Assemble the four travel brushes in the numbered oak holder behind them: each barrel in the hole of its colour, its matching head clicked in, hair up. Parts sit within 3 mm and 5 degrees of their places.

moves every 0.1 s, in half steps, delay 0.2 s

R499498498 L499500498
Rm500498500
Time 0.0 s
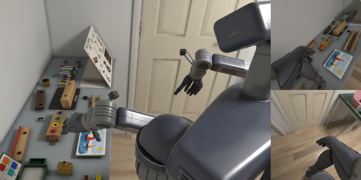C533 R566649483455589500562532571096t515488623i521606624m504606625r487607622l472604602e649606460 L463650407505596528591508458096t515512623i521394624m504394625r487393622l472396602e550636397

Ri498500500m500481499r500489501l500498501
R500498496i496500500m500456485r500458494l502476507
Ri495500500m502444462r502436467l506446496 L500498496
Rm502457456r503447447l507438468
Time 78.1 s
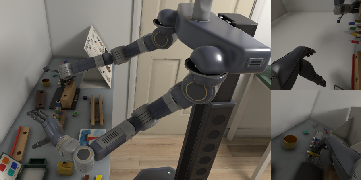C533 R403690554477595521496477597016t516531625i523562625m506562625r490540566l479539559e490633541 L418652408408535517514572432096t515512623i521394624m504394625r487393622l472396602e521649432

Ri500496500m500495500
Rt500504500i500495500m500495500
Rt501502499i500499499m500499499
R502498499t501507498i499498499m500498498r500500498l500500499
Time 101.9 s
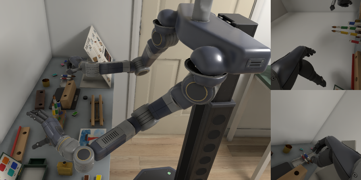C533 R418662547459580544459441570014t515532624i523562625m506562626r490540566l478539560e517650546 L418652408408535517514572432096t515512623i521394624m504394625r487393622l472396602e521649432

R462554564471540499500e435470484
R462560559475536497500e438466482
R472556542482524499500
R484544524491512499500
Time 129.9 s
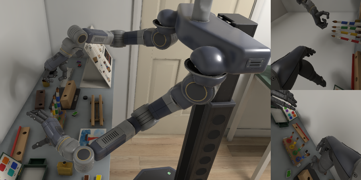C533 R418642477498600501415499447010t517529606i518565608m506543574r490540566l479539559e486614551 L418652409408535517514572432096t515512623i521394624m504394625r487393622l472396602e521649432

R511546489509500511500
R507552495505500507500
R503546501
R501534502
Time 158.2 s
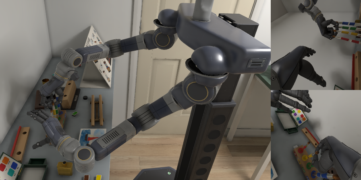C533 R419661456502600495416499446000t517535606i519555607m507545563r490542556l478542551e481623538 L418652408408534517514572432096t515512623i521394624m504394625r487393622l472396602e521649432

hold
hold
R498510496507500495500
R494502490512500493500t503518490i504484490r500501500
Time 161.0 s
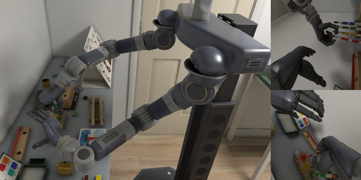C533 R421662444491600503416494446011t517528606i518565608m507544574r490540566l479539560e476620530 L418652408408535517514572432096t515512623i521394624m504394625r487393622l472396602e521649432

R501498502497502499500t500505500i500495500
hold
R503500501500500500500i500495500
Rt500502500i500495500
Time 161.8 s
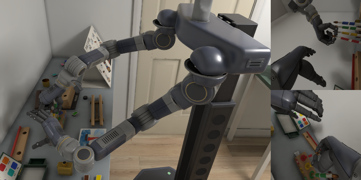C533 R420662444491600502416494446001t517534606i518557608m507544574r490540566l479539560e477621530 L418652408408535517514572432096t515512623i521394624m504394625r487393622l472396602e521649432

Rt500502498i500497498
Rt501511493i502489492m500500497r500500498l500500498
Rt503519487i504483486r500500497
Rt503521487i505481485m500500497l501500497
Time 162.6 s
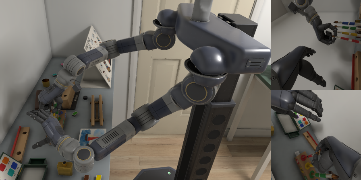C533 R420661444497600503416499447000t518536606i519554608m507544569r490540562l479539556e476619529 L418652408408535517514572432096t515512623i521394624m504394625r487393622l472396602e521649432

R499504498
R502508499501500497500m500500497r500501497l500501498
R503512503
R505516502500500500500m500500497l500501498
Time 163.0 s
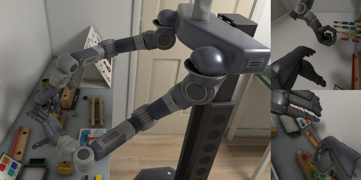C533 R419662444504600503416505447000t517536606i519554608m507544566r490540559l479540554e474618526 L418652408408535517514572432096t515512623i521394624m504394625r487393622l472396602e521649432

hold
R503516503m500501498r500501499l500501498
hold
hold
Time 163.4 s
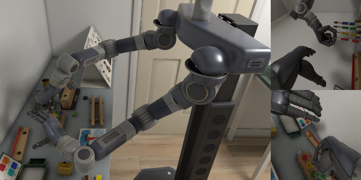C533 R419662443503600502416504446000t517536606i519554608m507544563r490541557l478541552e475619526 L418652408408535517514572432096t515512623i521394624m504394625r487393622l472396602e521649432

R504520505496500502500r499501499
R508526508493500505500
R508526510493500505500
R509524507494500502500
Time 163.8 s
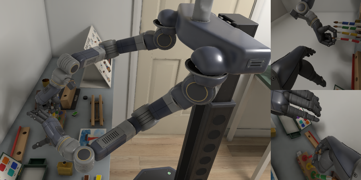C533 R419662444501600499416500446000t517536606i519554608m507545563r490542556l478542551e476620528 L418652408408535517514572432096t515512623i521394624m504394625r487393622l472396602e521649432

R508524508494500502500e513514516
R508524508495500504500
R508524508495502504500
R506518504494500502500
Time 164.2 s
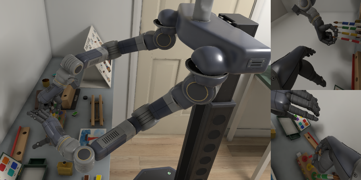C533 R420662444497600494416495446000t517536606i519554608m507545563r489543556l478542551e478622531 L418652408408534517514572432096t515512623i521394624m504394625r487393622l472396602e521649432

R506518504498500501500
R505516502500500500500
hold
hold
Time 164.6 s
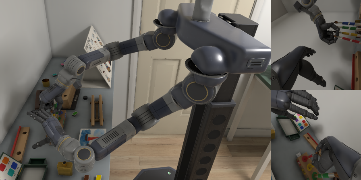C533 R420663445495599490416491447000t517536606i519554608m507545563r489543556l478542551e480625534 L418652408408535517514572432096t515512623i521394624m504394625r487393622l472396602e521649432

R501514497505500496500
R498510494507500495500
R497506493507500497500
R497502493507500497500t503517490i504484489
R498502494t501506497i501494497
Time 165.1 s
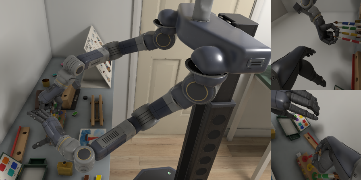C533 R419663444497600493416494446000t517536606i519554608m507545563r489543556l478542551e478623531 L418652408408535517514572432096t515512623i521394624m504394625r487393622l472396602e521649432

Rt500499500i500501500
R504502500t500498500i500502500
Rt500496500i500504500
Rt500495501i499505500
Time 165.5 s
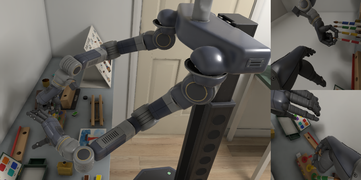C533 R419663443498600496416496446000t517536606i519554608m507545563r489543556l478542551e477622530 L418652408408535517514572432096t515512623i521394624m504394625r487393622l472396602e521649432

Rt500492500i499510499m500499505r500500503l500499504
Rt500496500m500499506r500499504l500499503
Ri499505500m500500506r501498507l501498506
Rt500501500m499500506r500499504l501500503
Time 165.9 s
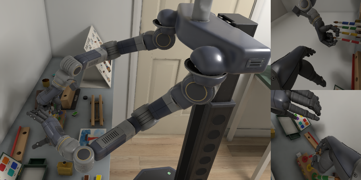C533 R419663443498600496416496446007t517530606i518560608m507545563r489542557l478541551e477622530 L418652408408535517514572432096t515512623i521394624m504394625r487393622l472396602e521649432

R502494499m499500505r500501503l500500503
R502480499m500499504r500500502l500500502
R503462501m500500502r500500502
R505444502
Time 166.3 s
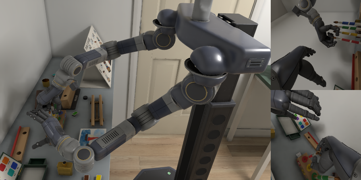C533 R419663443498600496416496446011t517529606i517565608m506544572r490541563l478540557e477622530 L418652408408535517514572432096t515512623i521394624m504394625r487393622l472396602e521649432

R510432504t500496500i500504499m500500501r500500502l501500501e486466504
R530436514t499488502i499512500r500499501e494470518
R549448525t499487502r500499501e506486530
R563460530t498491500l500499501e513494536
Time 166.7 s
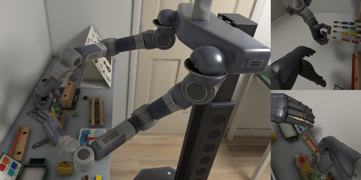C533 R420652444498600496416496446011t517528606i517566608m506544574r490541565l478540558e475617531 L418652408408535517514572432096t515512623i521394624m504394625r487393622l472396602e521649432

R563470532t499497499e515496535
R552478526
R540486518
R523492508
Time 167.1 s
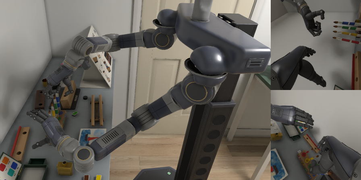C533 R433642451498600495416495446029t516516607i516577608m506543574r490540566l478539560e479615540 L418652409408535518514572432096t515512623i521394624m504394625r487393622l472396602e521649432

hold
hold
R502500499
hold
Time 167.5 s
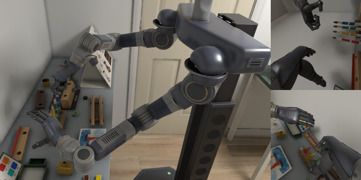C533 R437640453498600496416496446029t516516607i516577608m506543574r490540566l478539560e479615542 L418652408408535517514572432096t515512623i521394624m504394625r487393622l472396602e521649432

hold
hold
hold
hold
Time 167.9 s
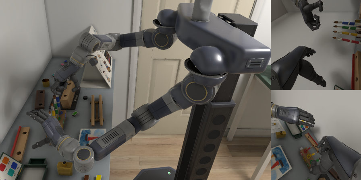C533 R437640453498600496416496446029t516516607i516577608m506543574r490540566l478539560e479615542 L418652408408535517514572432096t515512623i521394624m504394625r487393622l472396602e521649432

hold
hold
hold
hold
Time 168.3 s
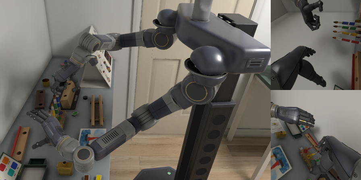C533 R437640453498600496416496446029t516516607i516577608m506543574r490540566l478539560e479615542 L418652408408535517514572432096t515512623i521394624m504394625r487393622l472396602e521649432

done
